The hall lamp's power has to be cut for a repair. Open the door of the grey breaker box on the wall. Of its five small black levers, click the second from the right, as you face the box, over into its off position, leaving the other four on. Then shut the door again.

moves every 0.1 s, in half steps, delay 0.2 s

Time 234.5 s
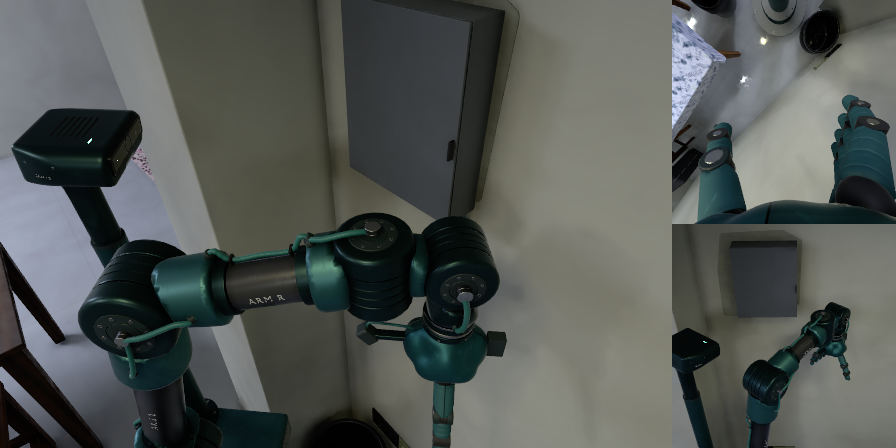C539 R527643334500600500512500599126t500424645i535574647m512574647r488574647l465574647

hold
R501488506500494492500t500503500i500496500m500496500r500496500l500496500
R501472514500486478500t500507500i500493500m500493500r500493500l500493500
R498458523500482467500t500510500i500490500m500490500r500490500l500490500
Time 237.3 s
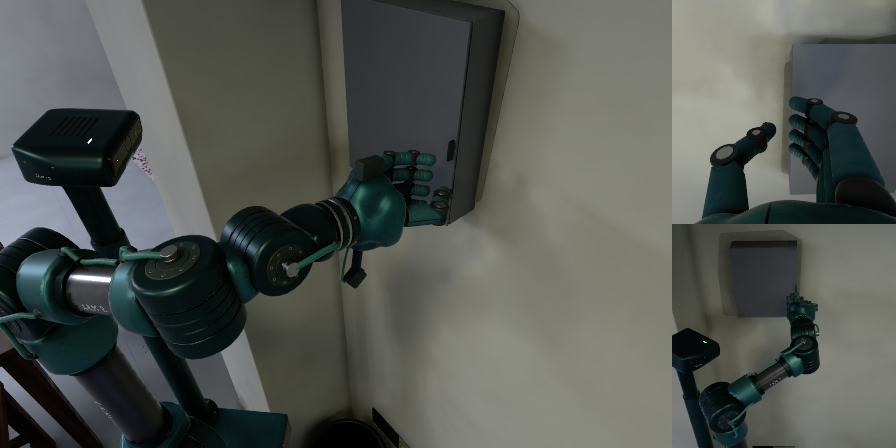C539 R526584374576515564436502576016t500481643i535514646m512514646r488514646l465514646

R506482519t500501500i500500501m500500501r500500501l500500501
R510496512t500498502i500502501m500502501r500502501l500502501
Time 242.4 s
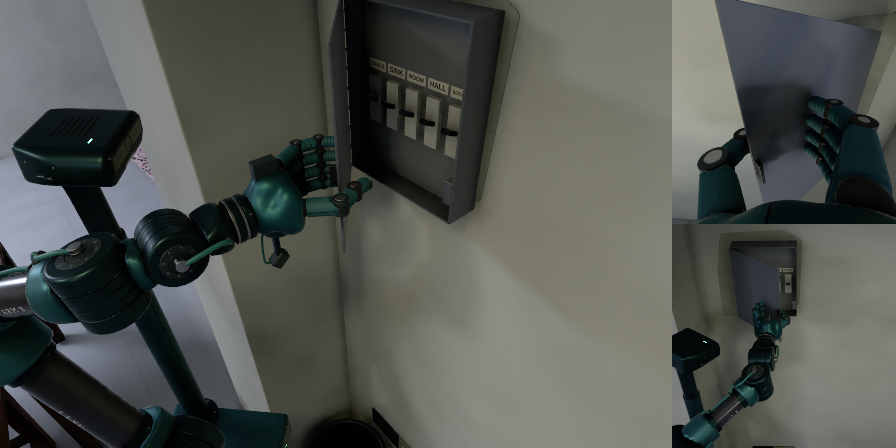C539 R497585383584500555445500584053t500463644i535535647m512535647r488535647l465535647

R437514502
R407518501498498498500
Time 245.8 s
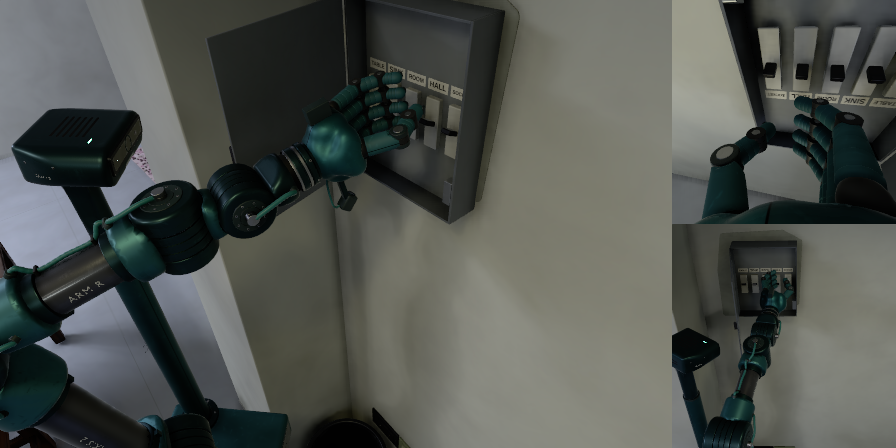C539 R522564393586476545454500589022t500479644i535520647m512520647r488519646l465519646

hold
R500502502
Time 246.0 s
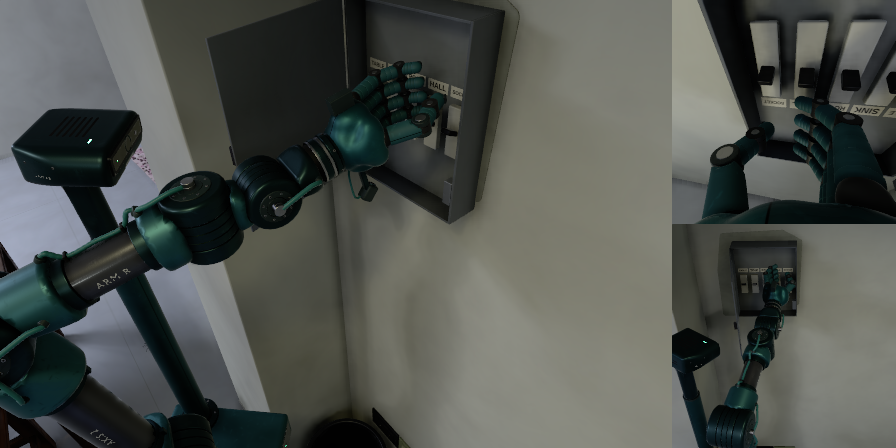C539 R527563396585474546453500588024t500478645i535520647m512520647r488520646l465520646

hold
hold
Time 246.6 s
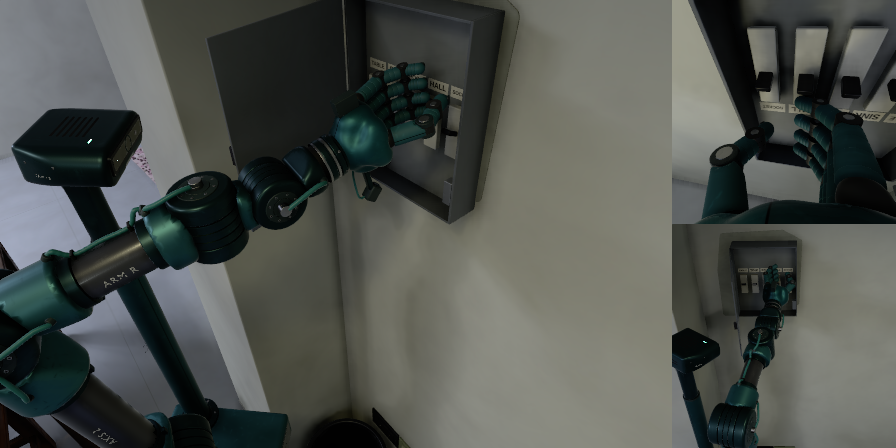C539 R528565397585474546453500588024t500478644i535520647m512520647r488520646l465520646

R502518502
hold
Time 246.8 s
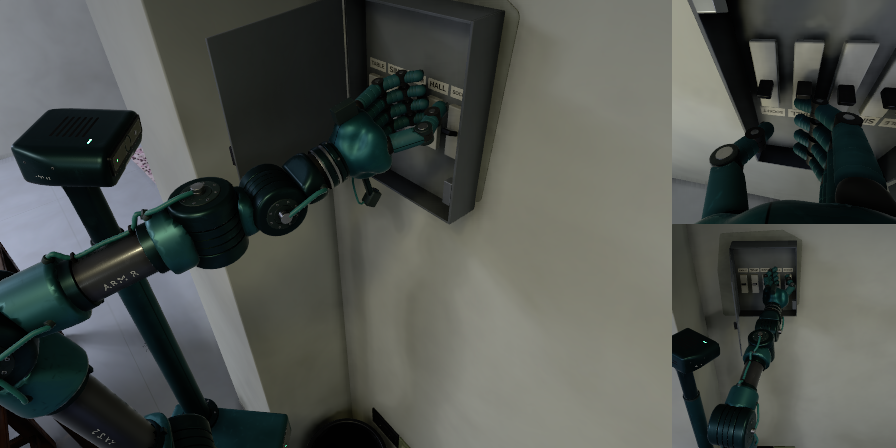C539 R528567397585474546453500588024t500478644i535520647m512520647r488520646l465520646

hold
hold
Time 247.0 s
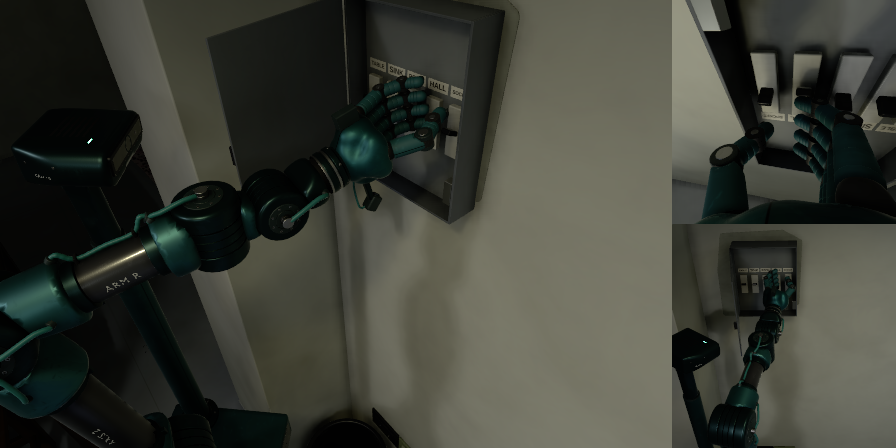C539 R528569397585474546453500588024t500478644i535520647m512520647r488520646l465520646

R481498485
R458496471
R428496455498504502500
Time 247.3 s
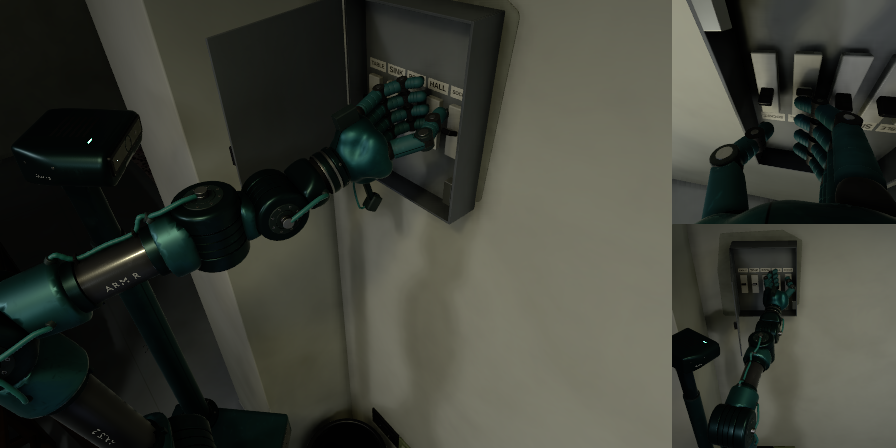C539 R528569397585474546453500588024t500478644i535520647m512520647r488520646l465520646

R411504450497508507500t500499500i500502500m500501500r500501500l500502500
R396506446498508509500t500495500i500505500m500505500r500505500l500505500
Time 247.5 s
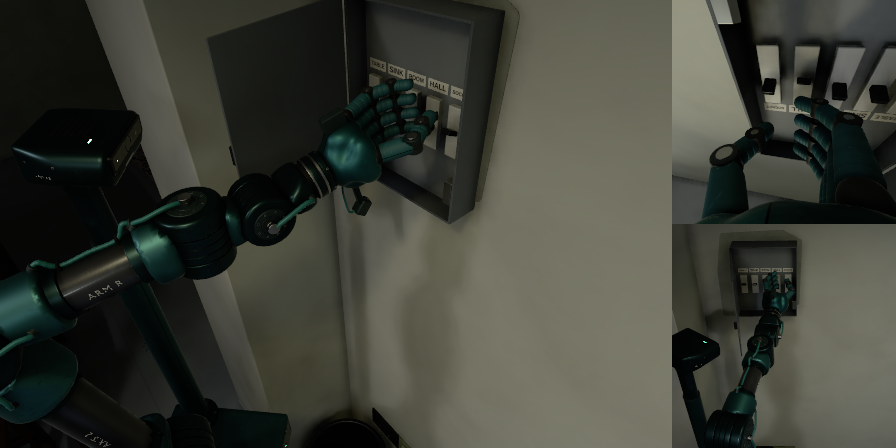C539 R522568393585474546453500588024t500478644i535520647m512520647r488520646l465520646

R397508448496506509500t500492500i500508500m500508500r500508500l500508500
R395502449496500509500t500491500i500508500m500508500r500509500l500509500
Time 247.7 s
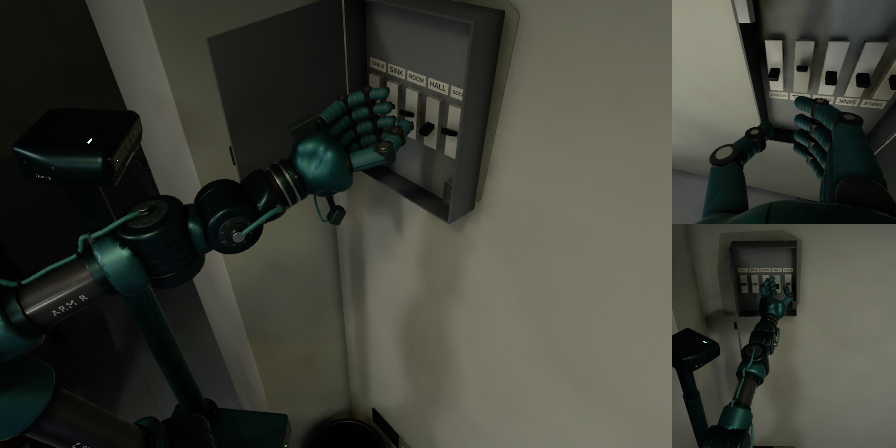C539 R512569388587476543456500590025t500477645i535521647m512521647r488521646l465521646

R393496451496496509500r500506500l500506500
R390492458494490509500
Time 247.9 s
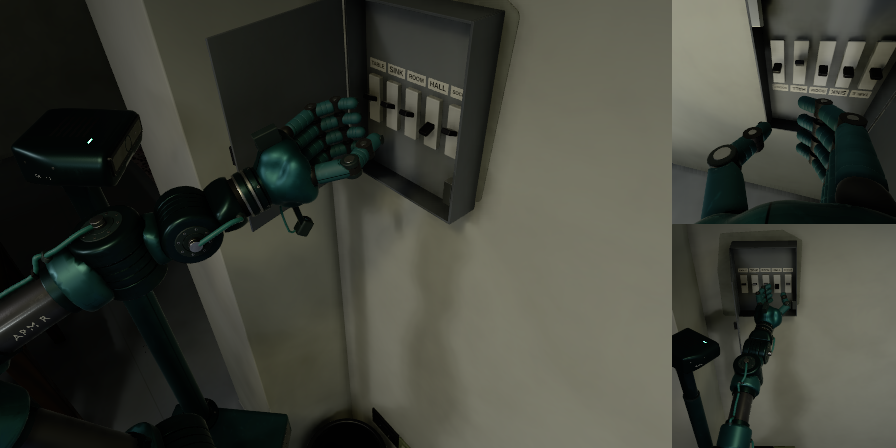C539 R502570383588480542457500590034t500474645i535525647m512526647r488526646l465525646

R392488468494484509500
R394484477496478509500
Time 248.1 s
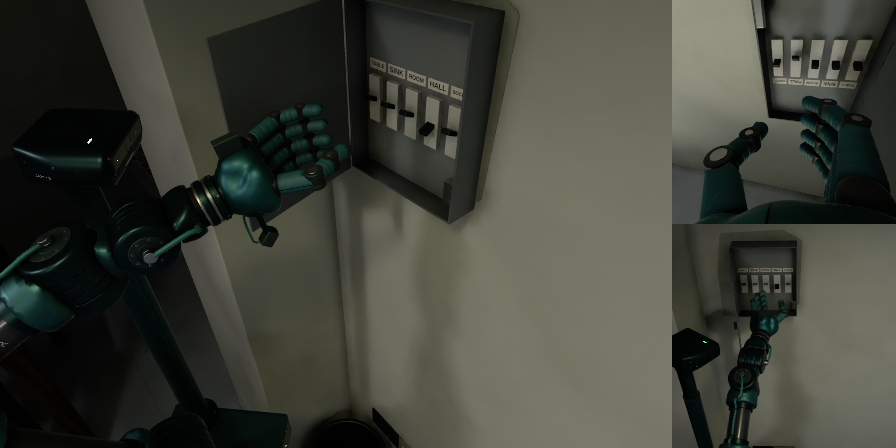C539 R491569378588483545455500589041t500470645i535529647m512529647r488529647l465529646

R400484486498472509500
R406484497498466509500
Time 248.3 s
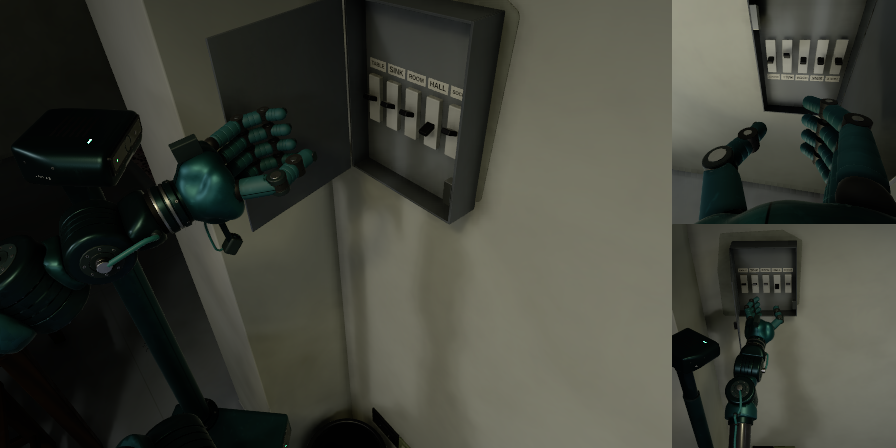C539 R480568375585486550449501586043t500469645i535529647m512529647r488530647l465530646

R418484507498462509500
R444484525498464509500
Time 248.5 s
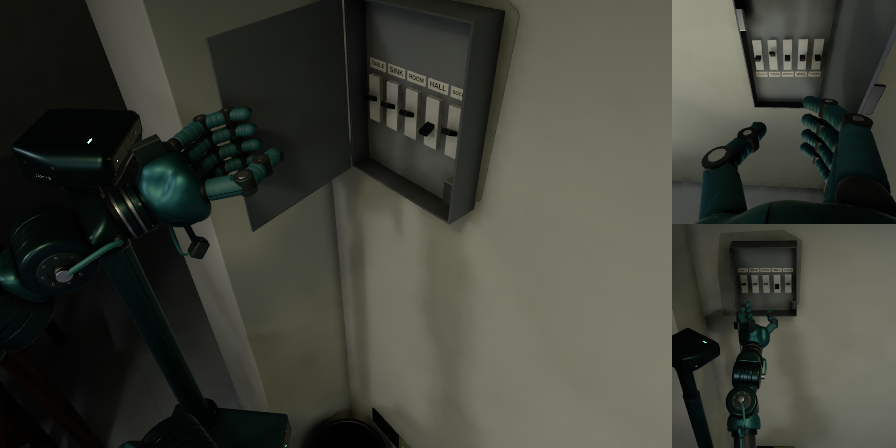C539 R472567374582488556443500582043t500468645i535529647m512529647r488530647l465530647

R473484538497468507500
R506488556
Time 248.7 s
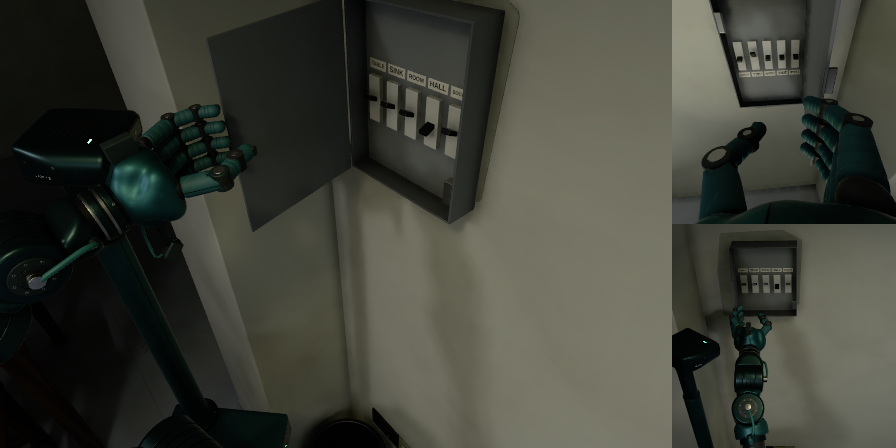C539 R461565375572492569431498572043t500468645i535529647m512529647r488530647l465530646

R533490567498496498500
R535494556
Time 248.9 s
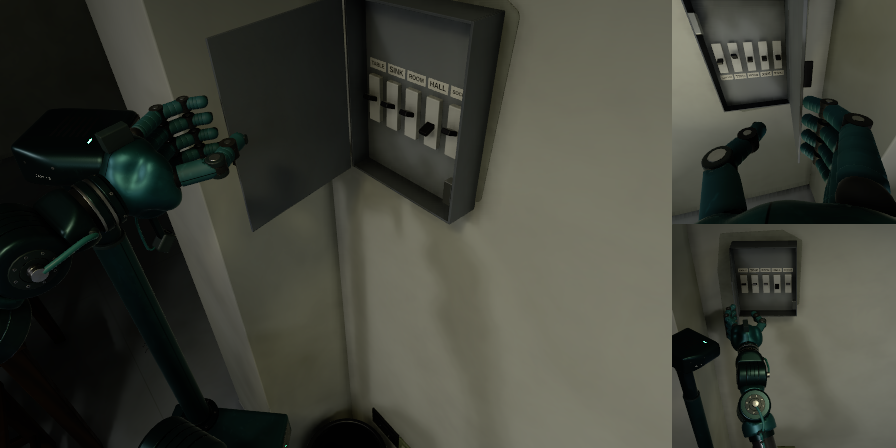C539 R460564379564494576424497564043t500468645i535529647m512529647r488530647l465530647

hold
R502498502
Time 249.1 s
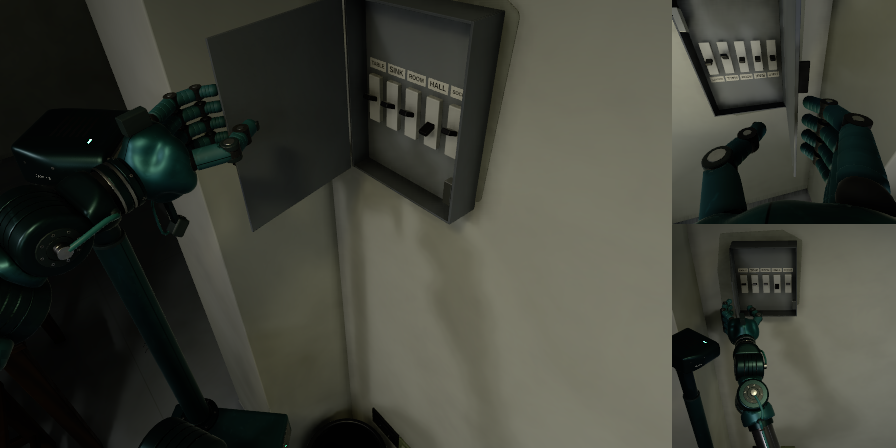C539 R463563386565494576424499565043t500468645i535529647m512529647r488530647l465530647

hold
hold
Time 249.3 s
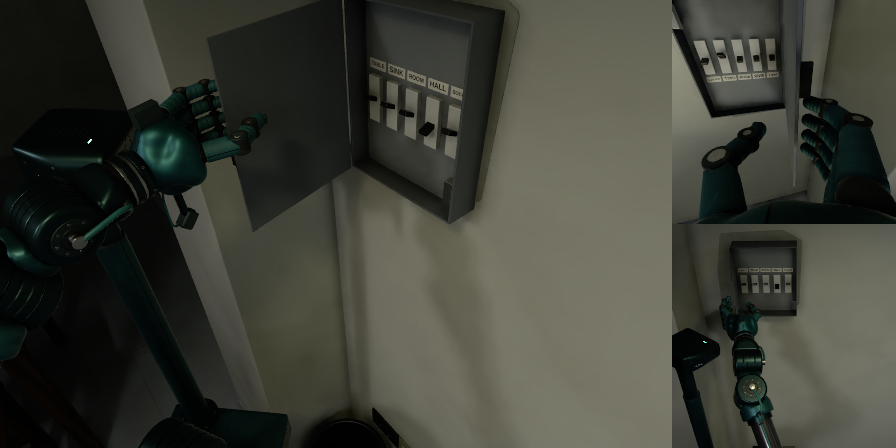C539 R464562388565494576424499565043t500468645i535529647m512529647r488530647l465530646

R524502489498514498500
R551502478498526498500
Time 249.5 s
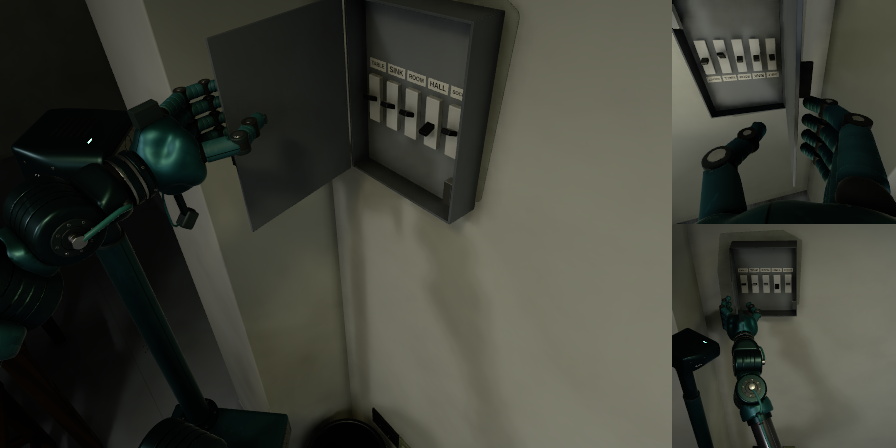C539 R464562388565494576424499565043t500468645i535529647m512529647r488530647l465530646

R570502472496534499500
R577502467498536498500
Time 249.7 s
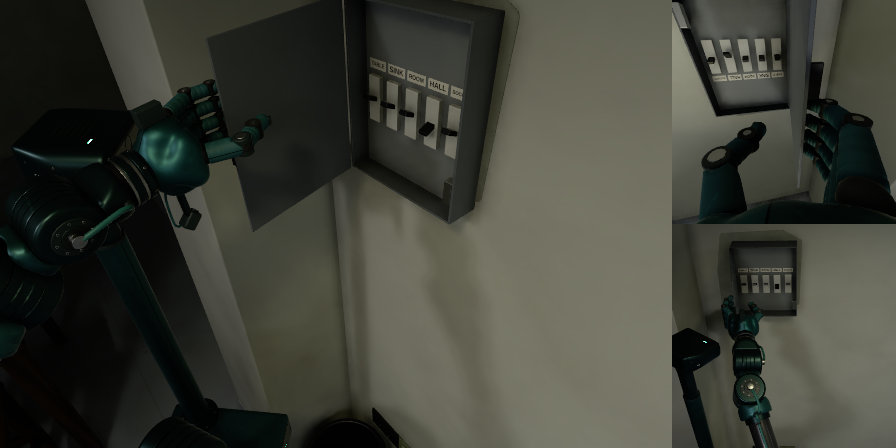C539 R467563387569494572428500569043t500468645i535530647m512530647r488530647l465530646

R581502464498536498500
R581502466500536500500
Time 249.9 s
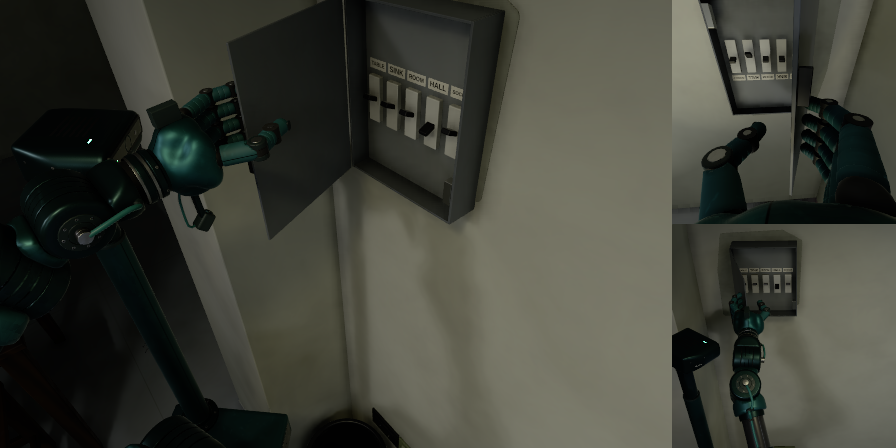C539 R475563384577495564436501577043t500468645i535530647m512530647r488530647l465530646

R584500470502530502500
R585498476502528502500
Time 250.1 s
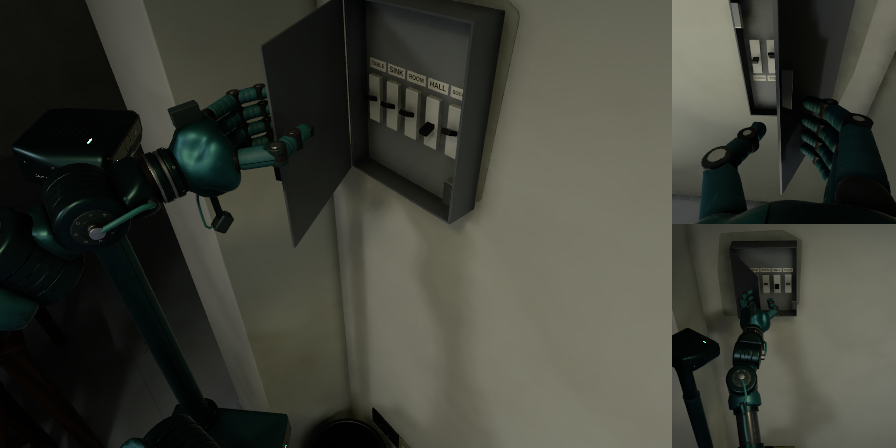C539 R483563380584495554446502584043t500468645i535530647m512530647r488530647l465530646

R572498484502518500500
R557498489502512498500
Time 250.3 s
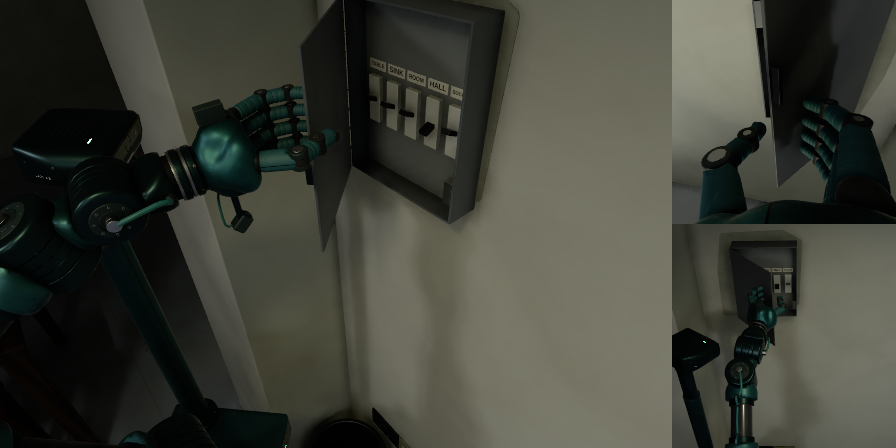C539 R490563378588495546454501589043t500468645i535530647m512530647r488530647l465530646

R545500491500508498500
R548500497500506500500
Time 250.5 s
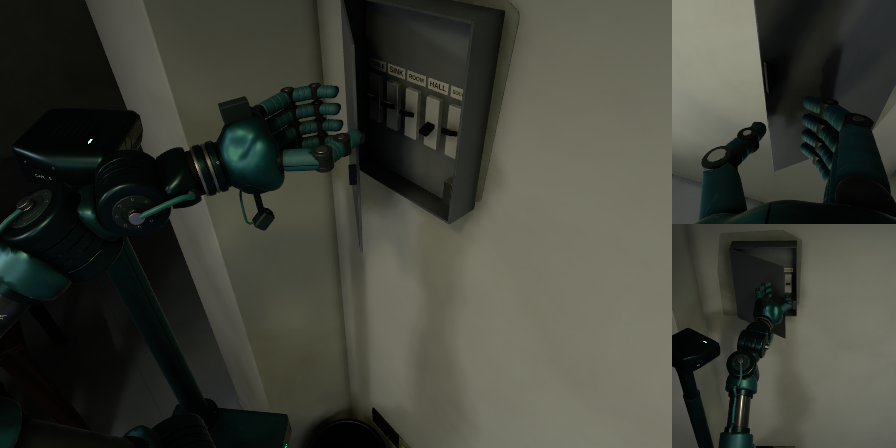C539 R499563376592495539461500592044t500468645i535530647m512530647r488530647l465530646

R561498501
R577496510502502498500
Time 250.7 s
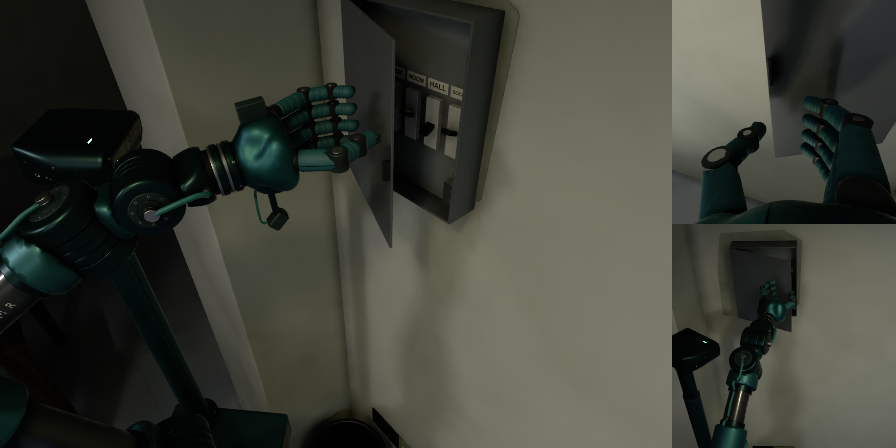C539 R503563375593495536463501593044t500468645i535530647m512530647r488530647l465530646

R584498513502498498500
R576498516500492498500
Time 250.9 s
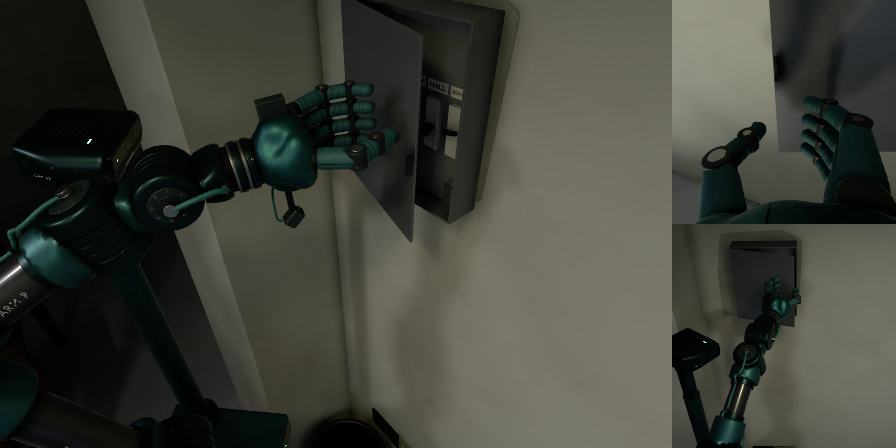C539 R510562375593495535465500594044t500468645i535530647m512530647r488530647l465530646

R568498516500488500500
R558496517500486500500
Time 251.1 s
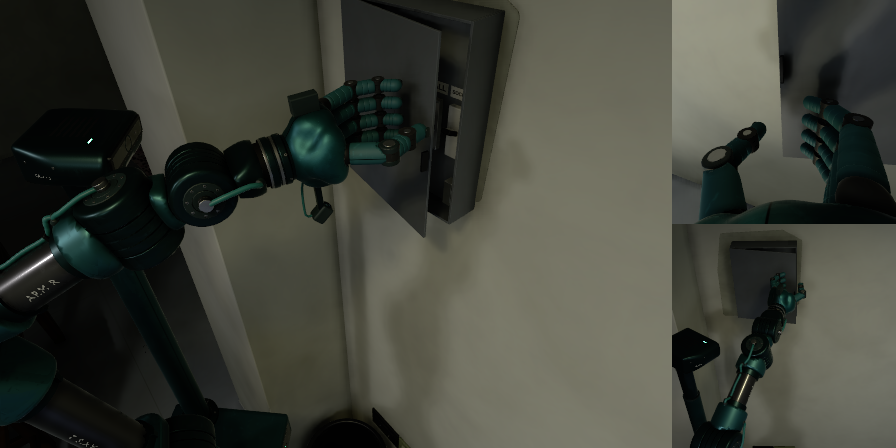C539 R519562377593494536464500593044t500468645i535530647m512530647r488530647l465530646

R548498515502486500500
R537498513502488498500
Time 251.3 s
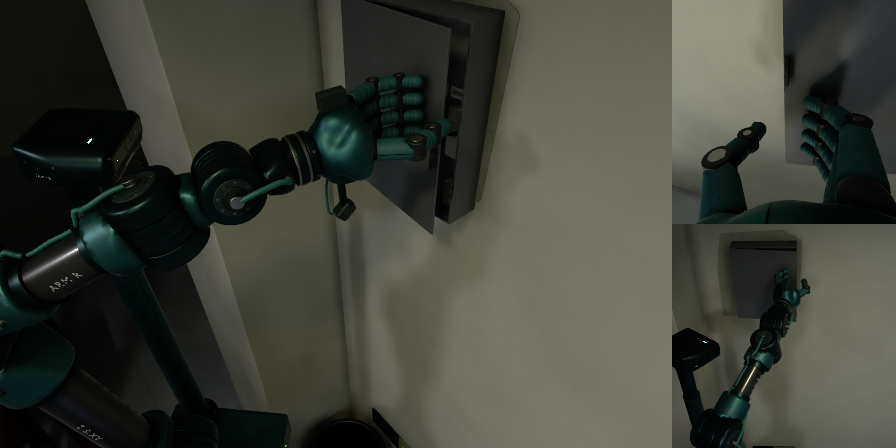C539 R525562378591494540460500591044t500468645i535530647m512530647r488530647l465530646

R524500510502492498500
hold
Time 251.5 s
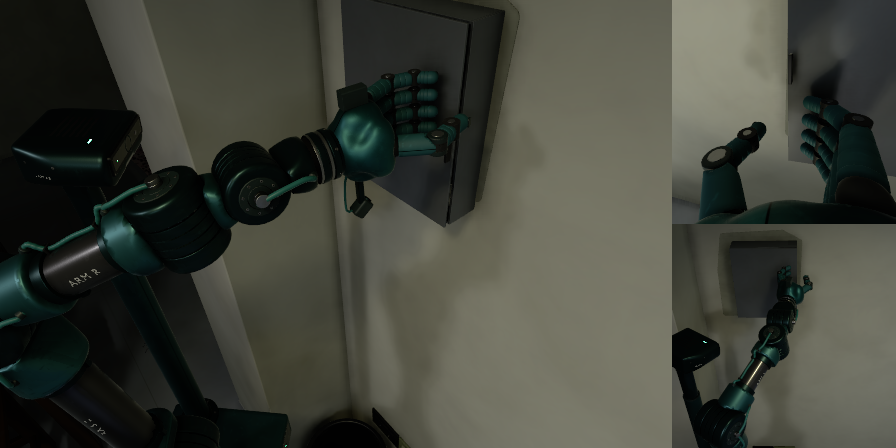C539 R530562380589494545455500589044t500468645i535530647m512530647r488530647l465530646

R500498502i500501500
hold
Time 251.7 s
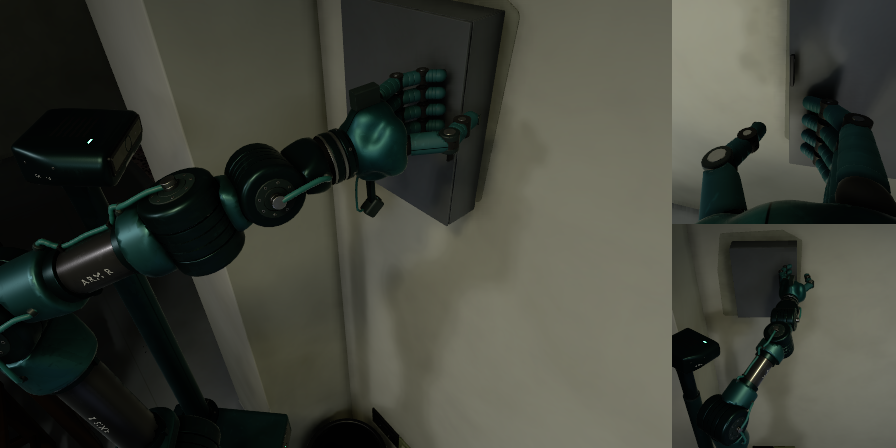C539 R532562381588493547453500588044t500468645i535529647m512530647r488530647l465530646

hold
R484500489500504500500t500498500i500504500m500502499r500502500l500502500
R467500476500510500500t500494500i500508500m500506499r500505500l500505500
